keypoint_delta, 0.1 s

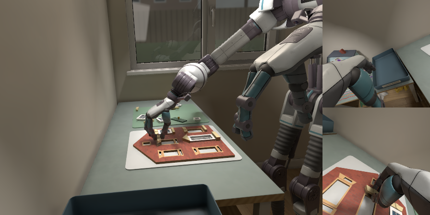R -30 371 897, -3 100 0, -100 -2 -6, 11, tips 22 42 153, 29 72 155, 6 74 154. L 200 136 376, 0 100 0, 95 0 30, 119, tips 21 13 152, 30 -130 154, 6 -130 154. Base. Camera 418, -1 26 96, 100 5 0

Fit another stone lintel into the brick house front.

R500502500490500502511500503t502517495i500488496m499496499 L500500500 B500500500
